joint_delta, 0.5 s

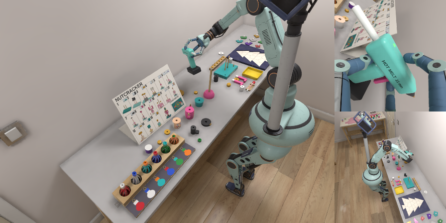R joints 20 25 103 75 75 -54, 533 43 287, 33 85 -40, 94 -28 17, 59, tips 0 -38 146, 31 17 146, -34 20 146. Torso joints 282. Base. Camera -180 1039 970, 49 -52 -70, -76 -64 -6

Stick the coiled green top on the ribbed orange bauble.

R389408583483515656485t500507498i495497499m507494499 B500500500
